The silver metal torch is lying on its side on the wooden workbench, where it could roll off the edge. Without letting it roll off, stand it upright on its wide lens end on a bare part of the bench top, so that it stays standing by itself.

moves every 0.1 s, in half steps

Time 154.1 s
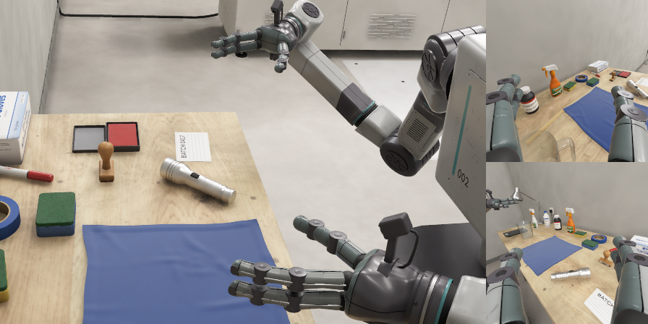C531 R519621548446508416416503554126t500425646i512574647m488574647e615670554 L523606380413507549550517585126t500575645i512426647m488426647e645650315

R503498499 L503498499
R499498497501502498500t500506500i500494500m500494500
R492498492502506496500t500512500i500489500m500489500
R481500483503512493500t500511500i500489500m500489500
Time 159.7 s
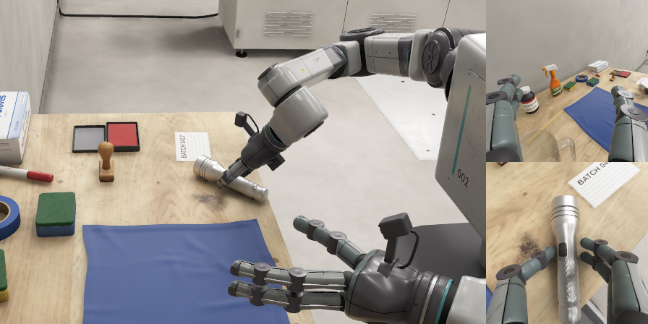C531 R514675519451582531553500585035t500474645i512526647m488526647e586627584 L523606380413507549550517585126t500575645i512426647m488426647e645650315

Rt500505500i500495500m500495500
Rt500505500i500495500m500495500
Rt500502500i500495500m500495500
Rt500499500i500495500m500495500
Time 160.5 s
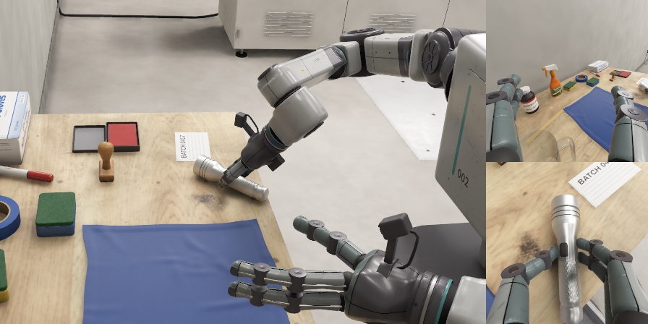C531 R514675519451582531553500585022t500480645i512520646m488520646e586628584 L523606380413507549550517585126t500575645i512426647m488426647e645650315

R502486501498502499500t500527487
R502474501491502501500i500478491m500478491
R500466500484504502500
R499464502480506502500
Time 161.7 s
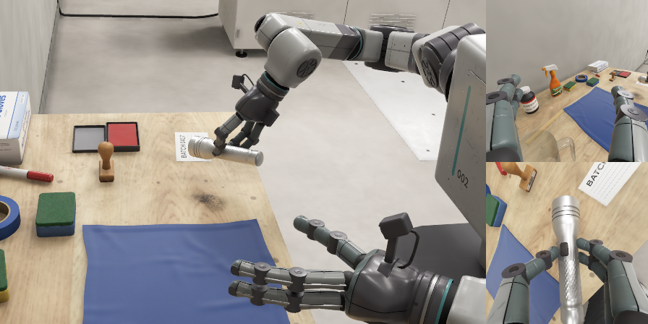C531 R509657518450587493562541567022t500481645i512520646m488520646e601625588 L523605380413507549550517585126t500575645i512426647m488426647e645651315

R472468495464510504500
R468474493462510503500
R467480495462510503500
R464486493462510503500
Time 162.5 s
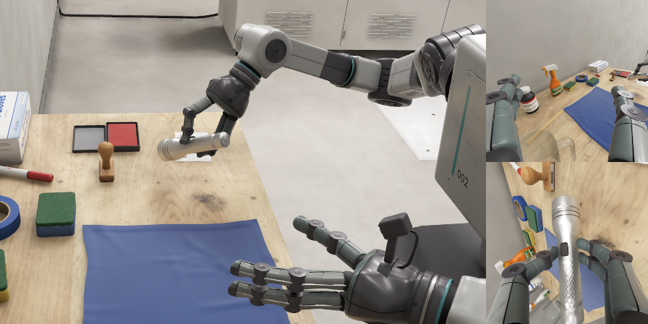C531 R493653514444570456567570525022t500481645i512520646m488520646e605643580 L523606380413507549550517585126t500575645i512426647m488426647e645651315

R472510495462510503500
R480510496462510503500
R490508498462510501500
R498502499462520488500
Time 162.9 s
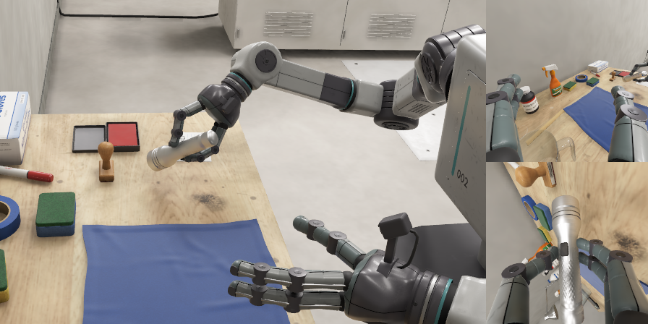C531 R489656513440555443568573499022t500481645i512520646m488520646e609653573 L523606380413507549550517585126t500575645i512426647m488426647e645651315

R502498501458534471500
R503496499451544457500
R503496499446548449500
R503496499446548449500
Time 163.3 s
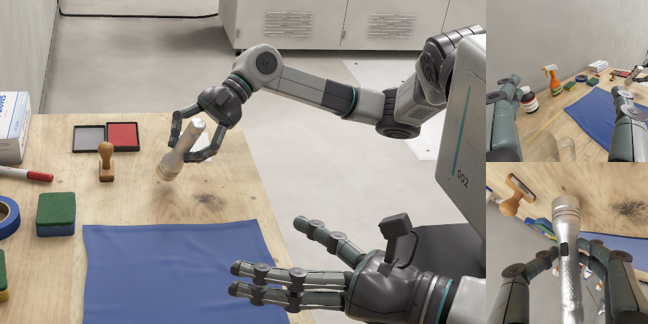C531 R489656513439554442579539453022t500481645i512520646m488520646e610657570 L523606380413507549550517585126t500575645i512426647m488426647e645651315

R503496499448546449500
R503496499456538460500
R502496501469528471500
R502496501485514485500
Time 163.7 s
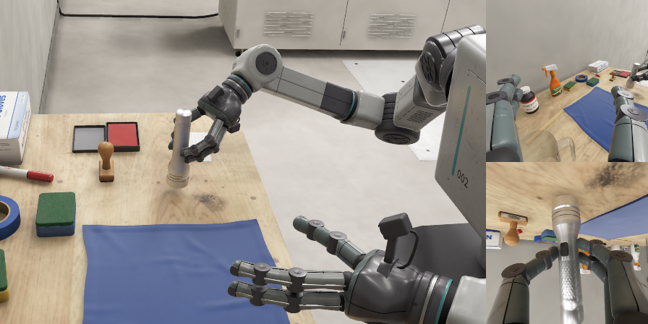C531 R489656513439554442569502428022t500481645i512520646m488520646e610659567 L523606380413507549550517585126t500575645i512426647m488426647e645651315

hold
hold
R503496499500500500500
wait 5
R504496500
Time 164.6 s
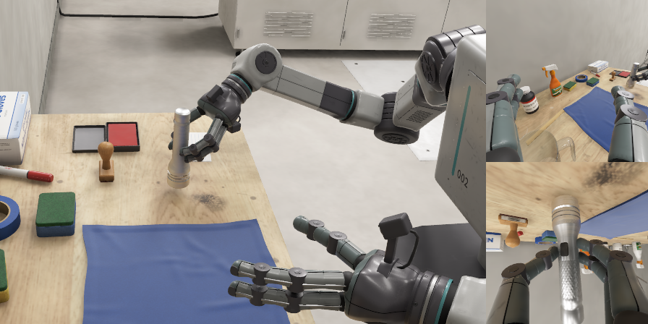C531 R489656513439554442569500427022t500481645i512520646m488520646e609659568 L523606380413507549550517585126t500575645i512426647m488426647e645651315

hold
R503496499
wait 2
R502502501498500499500
R502506501
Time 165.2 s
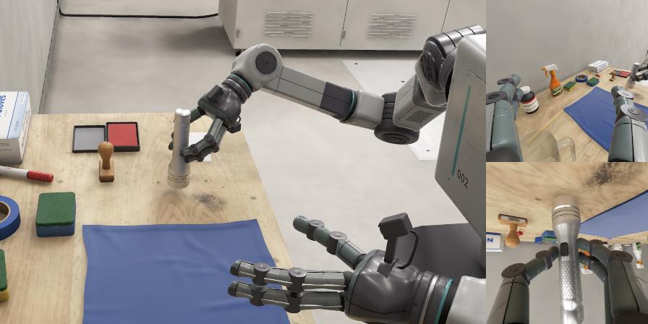C531 R489656513439554442569500427022t500481645i512520646m488520646e609659567 L523606380413507549550517585126t500575645i512426647m488426647e645651315

R502512501499500497500
R500514500
R500514500499500497500
R502512501
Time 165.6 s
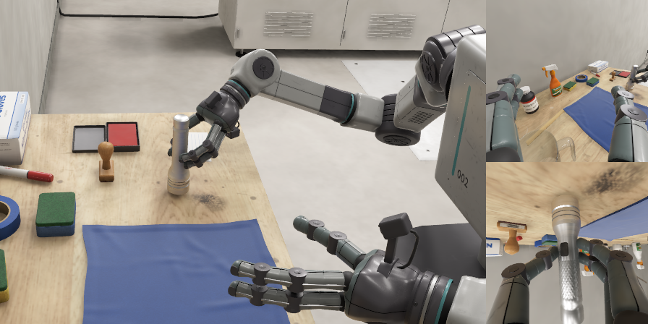C531 R489660513440555442569498427022t500481645i512520646m488520646e610660567 L523606380413507549550517585126t500575645i512426647m488426647e645651315

R502506501
R503504499
hold
hold
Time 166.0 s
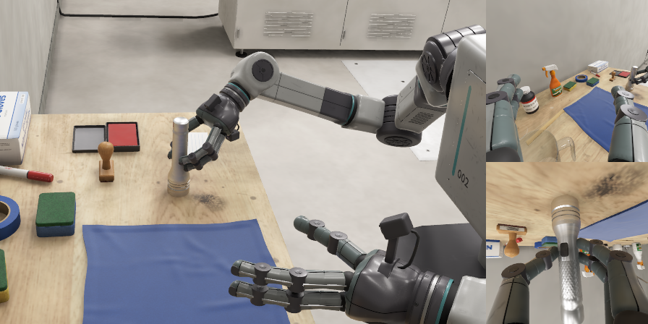C531 R489661513440555442569498427022t500481645i512520646m488520646e610660566 L523606380413507549550517585126t500575645i512426647m488426647e645651315

hold
R502502501t500513495i500488496m500488496
Rt500499500i500499500m500499500
Ri500501500m500501500
Rt500499500i500502500m500502500
Rt500499500i500502500m500502500
Rt500498500i500502500m500502500
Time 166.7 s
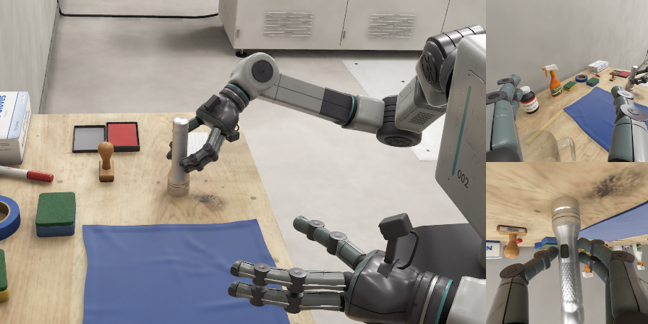C531 R489661513440555442569498427027t500478645i512523647m488523647e610660566 L523606380413507549550517585126t500575645i512426647m488426647e645651315

Rt500491500i500508500m500507500
Ri500507500
Ri500505500
hold
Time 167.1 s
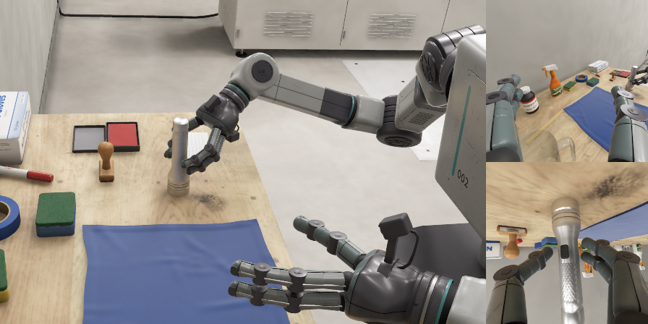C531 R489661513440555442569498427042t500470645i512530647m488529647e610660566 L523606380413507549550517585126t500575645i512426647m488426647e645651315

R504494502t500495501i500504500m500505500
R507492505t500490501i500510500m500510500
R513486510t500485500i500515500m500515500
R521478518t500486500i500514500m500515500
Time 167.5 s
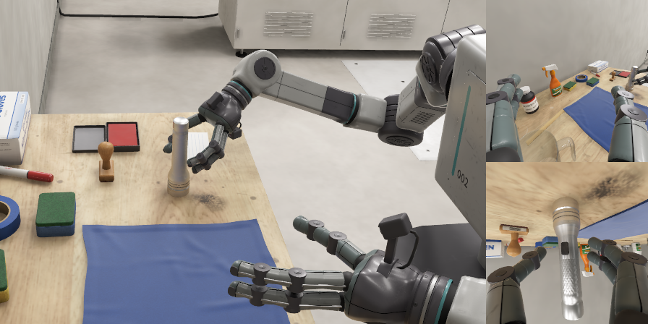C531 R490660515440555442569498427065t500458646i512541647m488540647e611660567 L523606380413507549550517585126t500575645i512426647m488426647e645651315

R530466526m500510500e521496502
R538456534i500505500
R541446537
R540440539
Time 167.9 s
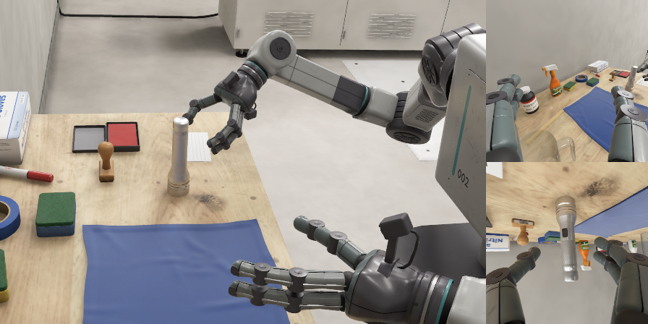C531 R498650522440555442569498427078t500452646i512547647m488547647e617658568 L523606380413507549550517585126t500575645i512426647m488426647e645650315

R539434536
R536434533
R528444525
R517460516
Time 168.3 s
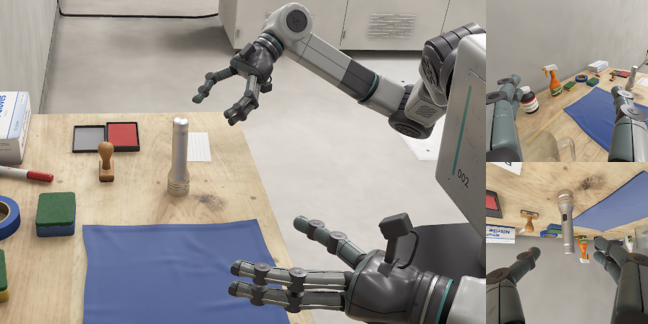C531 R505638528440555442569498427078t500452646i512547647m488547647e619655570 L523606380413507549550517585126t500575645i512426647m488426647e645650315

R511474509
R506488502
hold
hold
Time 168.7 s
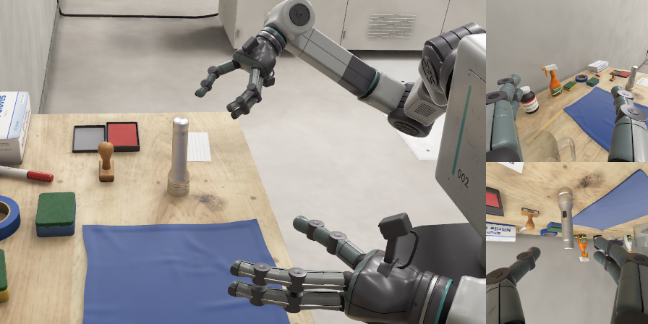C531 R505636529440555442569498427078t500452646i512547647m488547647e619655571 L523606380413507549550517585126t500575645i512426647m488426647e645650315

hold
hold
hold
hold
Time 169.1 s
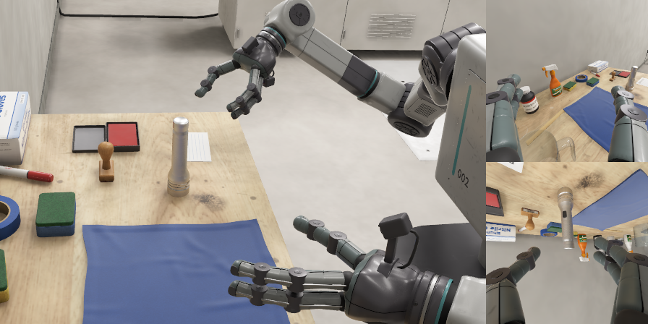C531 R505636529440555442569498427078t500452646i512547647m488547647e619655571 L523606380413507549550517585126t500575645i512426647m488426647e645650315

hold
hold
hold
hold
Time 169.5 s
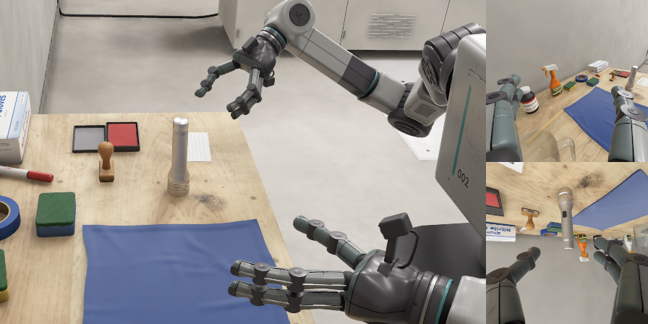C531 R505636529440555442569498427078t500452646i512547647m488547647e619655571 L523606380413507549550517585126t500575645i512426647m488426647e645650315

done
